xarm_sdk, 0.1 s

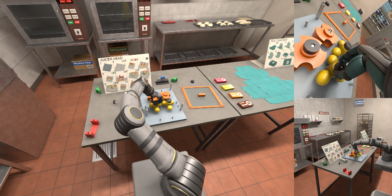R 534 -30 96, 1 1 -100, -12 -99 -1, 29, tips 13 17 104, 18 58 106, 3 60 106. Base. Head -12 47. Camera 18 144 713, 67 -14 -73, -20 -98 0
arm.set_servo_cartesian([533.6, -30.5, 96.2, -179.3, -0.3, -6.9])
arm.set_gripper_position(305)
arm.move_thumb(12.7, 17.5, 104.2)
arm.move_index(17.7, 58.4, 105.8)
arm.move_middle(2.6, 59.7, 105.8)
base.move(0.0, 0.0, 0.0)
head.move(-11.5, 46.9)

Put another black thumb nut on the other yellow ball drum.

arm.set_servo_cartesian([532.3, -28.1, 95.9, -179.9, -0.1, 31.6])
arm.set_gripper_position(377)
arm.move_thumb(11.8, 14.7, 104.2)
arm.move_index(17.7, 62.9, 105.8)
arm.move_middle(2.6, 63.2, 105.8)
